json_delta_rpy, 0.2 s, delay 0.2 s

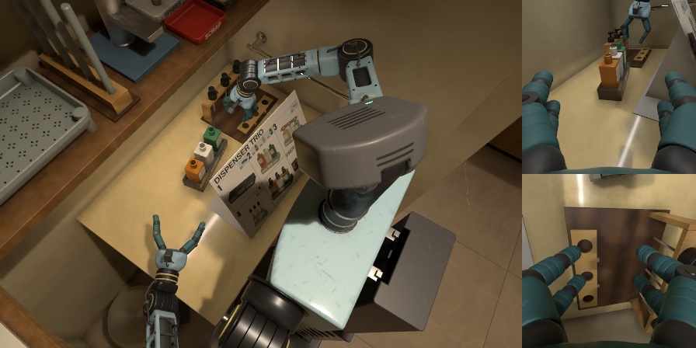R 506 -366 127, 23 -3 -97, 97 3 23, 56, tips 19 -36 131, 19 36 131, -19 36 131, -19 -36 131. L 408 97 165, 44 -90 -7, -89 -43 -13, 112, tips 19 66 131, 19 -66 131, -19 -66 131, -19 66 131. Base. Camera 85 240 1099, 20 -40 -90, -85 -52 4

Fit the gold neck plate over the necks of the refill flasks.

{"right": {"position": {"x": -5.2, "y": -20.7, "z": -11.3}, "rotation": {"roll": 0.5, "pitch": 3.2, "yaw": -0.6}, "grip": 0.51}, "left": {"position": {"x": 0.3, "y": -0.3, "z": -0.1}}}
